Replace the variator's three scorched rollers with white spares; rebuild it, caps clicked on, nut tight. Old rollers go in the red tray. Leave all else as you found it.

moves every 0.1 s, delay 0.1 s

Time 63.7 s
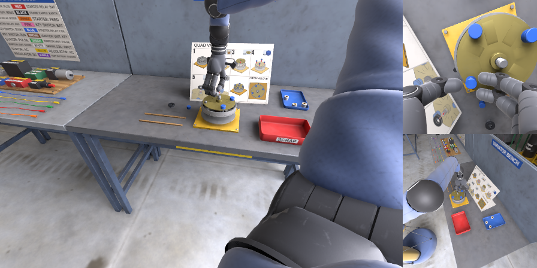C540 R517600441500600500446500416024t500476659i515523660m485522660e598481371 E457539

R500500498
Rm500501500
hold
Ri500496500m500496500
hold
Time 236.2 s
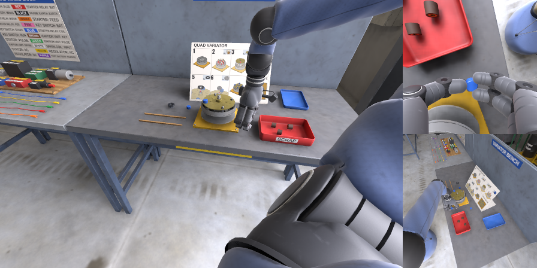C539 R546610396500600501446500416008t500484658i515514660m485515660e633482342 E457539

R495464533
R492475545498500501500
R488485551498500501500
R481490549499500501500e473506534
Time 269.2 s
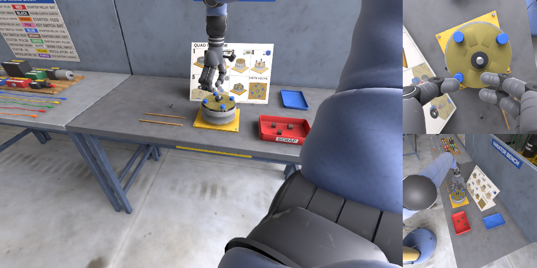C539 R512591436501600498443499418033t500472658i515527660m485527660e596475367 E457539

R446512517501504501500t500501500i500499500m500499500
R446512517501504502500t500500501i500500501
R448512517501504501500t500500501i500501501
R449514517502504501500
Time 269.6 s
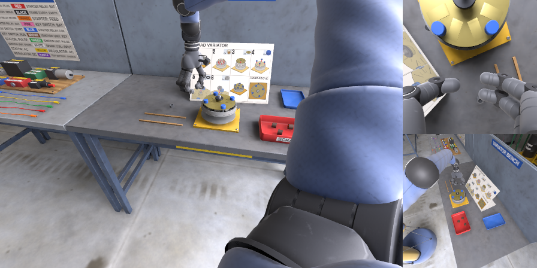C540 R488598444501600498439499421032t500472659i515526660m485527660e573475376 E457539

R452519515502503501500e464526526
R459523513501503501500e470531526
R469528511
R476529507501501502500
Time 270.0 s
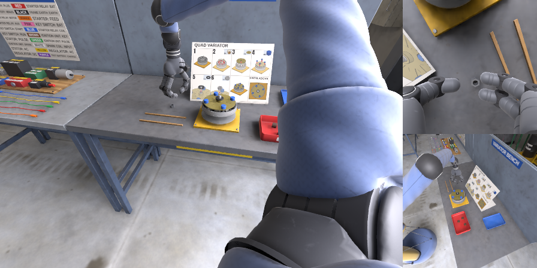C540 R468609451501600499435500424032t500472659i515527660m485527660e550485387 E457539

R486526503
R495521501
R499511499
hold
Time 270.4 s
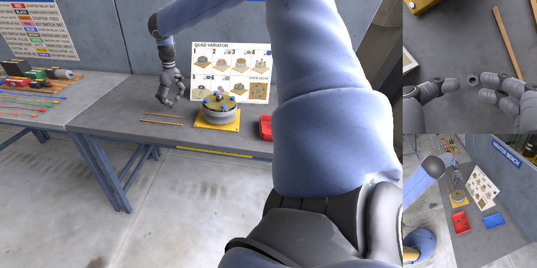C540 R464619452500600499434500425032t500472659i515527660m485527660e547490390 E457539

R500498499501501500500
hold
hold
R501504499500498500500
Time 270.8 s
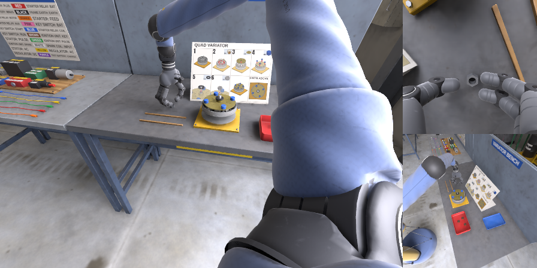C540 R464619452500600500434500425032t500472659i515527660m485527660e547490390 E457539

R501509500
R501511500500498500500
R501509500500498500500
R501504499
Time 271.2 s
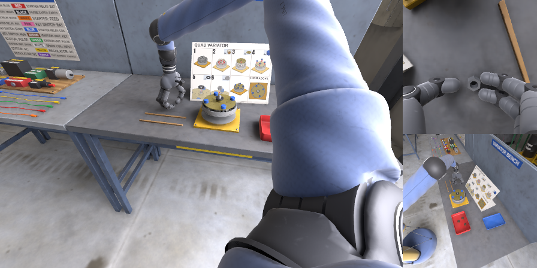C540 R464624453501600499436500423032t500472659i515527660m485527660e546492391 E457539

R500500498501499501500
hold
hold
Rt500504500i500495500m500496501
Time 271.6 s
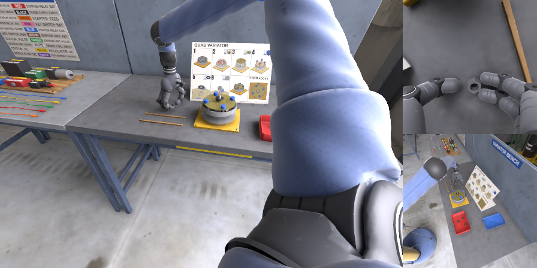C540 R464624453500600500437500422032t500472659i515527660m485527660e547492392 E457539

Rt500505500
Ri500495500m500495500
R500498498t500503500i500495500m500495500
Rt500503500i500495500m500495500
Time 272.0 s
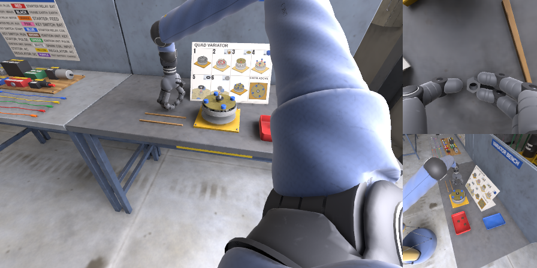C540 R464624452500600500437500422023t500477659i515522660m485522660e547492392 E457539

Ri500495500m500495500
Rt500503500i500495500m500495500
Rt500504500i500495500m500495500
Rt500499500i500495500m500495500
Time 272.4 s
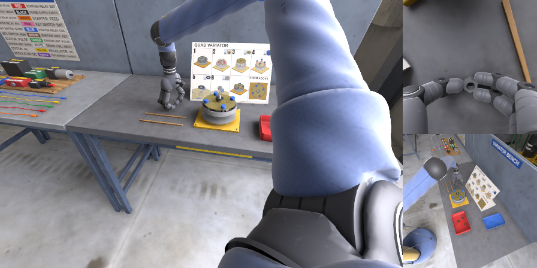C540 R464624452500600500437500422015t500479659i515516660m485517661e547492392 E457539

Ri500494499m500500499
Ri500494499m500501499
Rt500500499i500494499
Rt500502499i500498499m500499500
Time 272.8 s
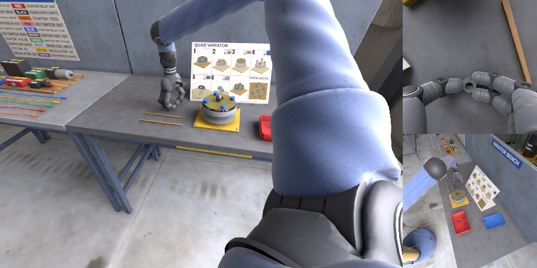C540 R464624452500600500437500422014t500478659i515512661m485516660e547492392 E457539

Rt500506498i500498499m500496499
Rt500509496i500496497m500493497
Rt500511495i500494496m500492496
R500497499t500507497i500495497m500494497
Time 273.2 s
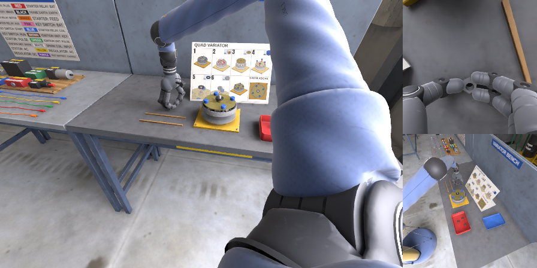C540 R464624452500600500437500422011t500480658i515511660m485515660e547492392 E457539

R500494499
R500489498t500505498
R500486498
R500485498
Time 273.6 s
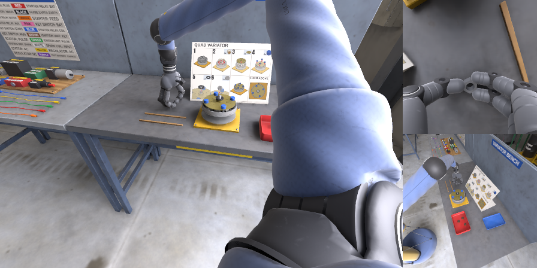C540 R464622452500600500437500422011t500480658i515511660m485515660e548491391 E457539

R500490499
hold
hold
hold
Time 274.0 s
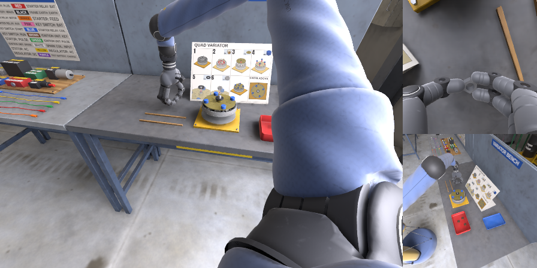C540 R464619452500600500437500422011t500480658i515511660m485515660e548489390 E457539

R501485498500498499500
R503472496500495499500
R509463493500485500500e512490493
R516462490501474500500e521491492
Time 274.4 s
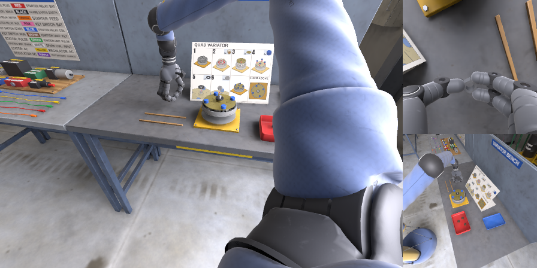C540 R465611452500600500442500418011t500480658i515511660m485515660e548486388 E457539

R522471489501467499500t500506498e520488490
R523481488500463498500t500507497i500494496m500493496e517489490
R522488487500462498500i500493496m500492496e521498495
R523490487500462498500t500508496e522498494
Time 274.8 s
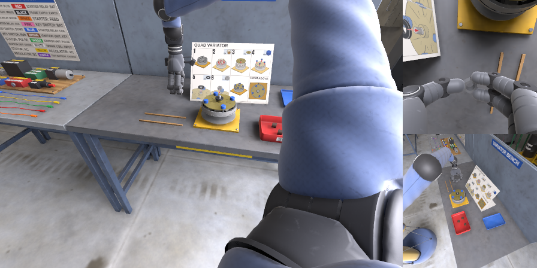C539 R474600448500600501490501400010t500480658i515511660m485515660e559480383 E457539

R524491487500462499500
R524490487500461499500t500508497
R524490487500462498500
R523490487501461498500
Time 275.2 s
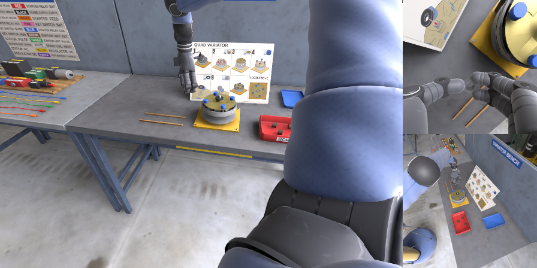C540 R485597443500600502547501412010t500481658i515511660m485515660e569476378 E457539

R523491487501461498500e516490487
R524491487500462498500
R524491487500462498500
R524491487500462498500e516491486
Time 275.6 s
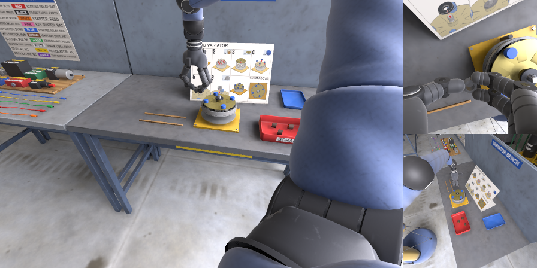C540 R495594438501600503589501454010t500481658i515511660m485515660e577470371 E457539

R524490486500462497500e523503493
R524491487500462497500e523504493
R524492488500462497500e517496487
R523490487500461497500
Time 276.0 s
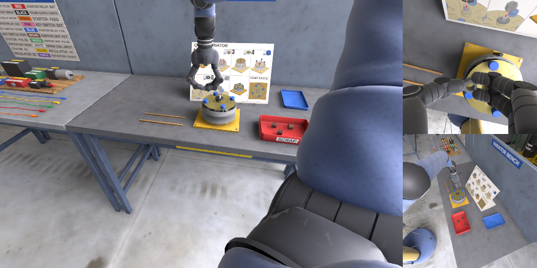C540 R506590433502600504599498510010t500481658i515511660m485515660e588469365 E457539

R523489486499461497500
R523491487499462497500
R522494488500464497500
R519499489500468498500
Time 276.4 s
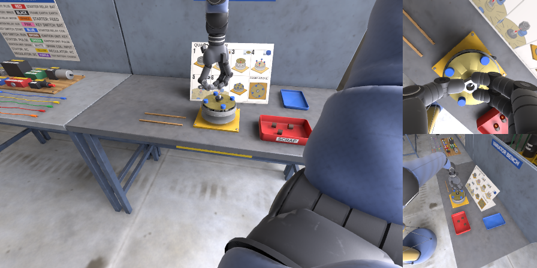C539 R516587428502600505577495564010t500481658i515511660m485515660e594463356 E457539

R512507493499481499500t500507497i500492495m500491495
R505515497499493499500
R500511499500499499500t500506498i500493496m500492496
R499502499t500504498i500494496m500493496
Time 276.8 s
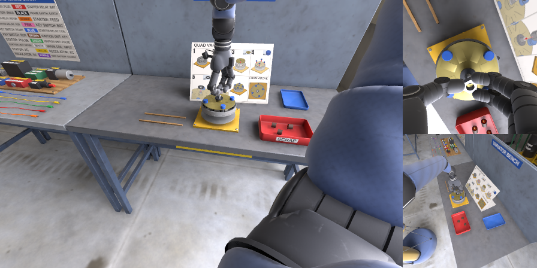C540 R521592426503600505559494581010t500480658i515511660m485515660e597463354 E457539

hold
hold
Rt500505499
R500499499i500495497
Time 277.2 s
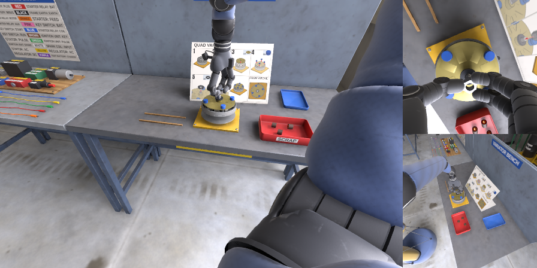C539 R521591426503600505559494581011t500480658i515511660m485515660e597463354 E457539

R499501499
R498504498501500500500
R498505498
R499505498
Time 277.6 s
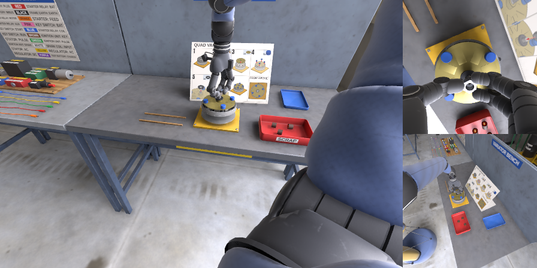C539 R520593426503600506559494581011t500480659i515511660m485515660e597463355 E457539

R500504499
R500504498
R500503498
hold
